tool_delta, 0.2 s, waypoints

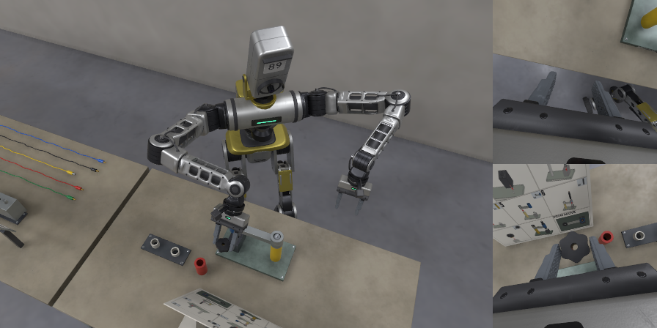R -95 1119 540, -25 81 -52, -90 0 43, 49. L 349 1195 714, -13 94 -32, -92 0 39, 62. Base. Camera 1367, -2 79 61, 100 2 0

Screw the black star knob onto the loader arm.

R477459474501500499490 L500500500500500500500 B500500500
